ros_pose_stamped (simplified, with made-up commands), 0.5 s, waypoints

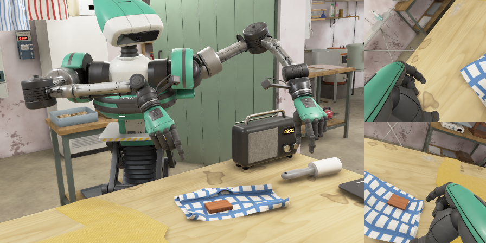R 442 202 1043, -10 32 -94, 95 31 0, 55, tips 15 -1 124, 15 95 126, 6 44 74, -10 41 66, -21 39 59. L 397 571 1037, -1 0 -100, -97 -25 1, 39, tips 15 -10 125, 15 -84 125, 6 -43 74, -10 -40 66, -21 -39 60. Camera 1465 299 1396, -96 -7 -25, -7 100 -4
right_pose: {position: {x: 0.4420, y: 0.2020, z: 1.0427}, orientation: {x: -0.578, y: -0.797, z: -0.102, w: 0.140}}
right_gripper: {position: 0.0554}
right_thumb: {thumb_x: 0.0148, thumb_y: -0.0012, thumb_z: 0.1241}
right_index: {index_x: 0.0151, index_y: 0.0947, index_z: 0.1256}
right_middle: {middle_x: 0.0064, middle_y: 0.0438, middle_z: 0.0740}
right_ring: {ring_x: -0.0098, ring_y: 0.0407, ring_z: 0.0659}
right_little: {little_x: -0.0215, little_y: 0.0394, little_z: 0.0593}
left_pose: {position: {x: 0.3970, y: 0.5711, z: 1.0370}, orientation: {x: 0.791, y: -0.612, z: -0.002, w: 0.003}}
left_gripper: {position: 0.0394}
left_thumb: {thumb_x: 0.0150, thumb_y: -0.0095, thumb_z: 0.1247}
left_index: {index_x: 0.0150, index_y: -0.0845, index_z: 0.1255}
left_middle: {middle_x: 0.0064, middle_y: -0.0434, middle_z: 0.0741}
left_ring: {ring_x: -0.0096, ring_y: -0.0404, ring_z: 0.0657}
left_little: {little_x: -0.0212, little_y: -0.0392, little_z: 0.0596}

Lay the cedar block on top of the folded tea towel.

finished: true
